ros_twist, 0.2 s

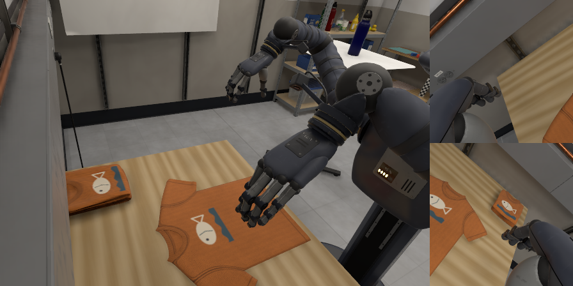R 371 -397 302, 0 0 -100, 100 0 0, 96, tips 15 -12 123, 21 106 124, 4 106 125, -13 107 122, -28 104 102. L 611 -4 315, 0 0 -100, -100 0 0, 96, tips 15 12 123, 21 -106 124, 4 -106 125, -13 -107 122, -28 -104 102. Base. Camera 886 215 637, -46 -69 -55, -86 49 11

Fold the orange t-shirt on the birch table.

right_twist: {linear: {x: 0.000, y: 0.000, z: 0.000}, angular: {x: 0.00, y: 0.00, z: 0.00}}
right_gripper: {position: 0.096}
right_thumb: {thumb_x: 0.000, thumb_y: 0.000, thumb_z: 0.000}
right_index: {index_x: 0.000, index_y: 0.000, index_z: 0.000}
right_middle: {middle_x: 0.000, middle_y: 0.000, middle_z: 0.000}
right_ring: {ring_x: 0.000, ring_y: 0.000, ring_z: 0.000}
right_little: {little_x: 0.000, little_y: 0.000, little_z: 0.000}
left_twist: {linear: {x: 0.000, y: 0.000, z: 0.000}, angular: {x: 0.00, y: 0.00, z: 0.00}}
left_gripper: {position: 0.096}
left_thumb: {thumb_x: 0.000, thumb_y: 0.000, thumb_z: 0.000}
left_index: {index_x: 0.000, index_y: 0.000, index_z: 0.000}
left_middle: {middle_x: 0.000, middle_y: 0.000, middle_z: 0.000}
left_ring: {ring_x: 0.000, ring_y: 0.000, ring_z: 0.000}
left_little: {little_x: 0.000, little_y: 0.000, little_z: 0.000}
cmd_vel: {linear: {x: 0.000, y: 0.000}, angular: {z: 0.00}}
